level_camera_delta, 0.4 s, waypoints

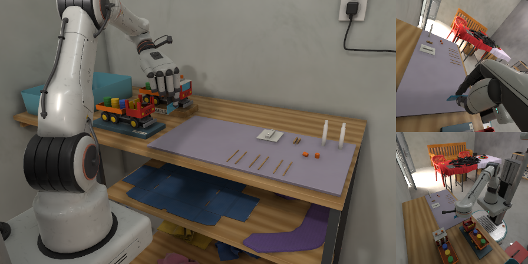R -101 348 1062, 13 99 -7, 52 -13 -85, 0, tips 17 57 175, 28 73 178, 9 64 89, -14 61 79, -31 59 72. Base. Camera 465, -1 40 92, 100 3 0

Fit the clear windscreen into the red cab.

R423453514500508500500t517523491i500479490m500500500r500500500l501500500 B500500500
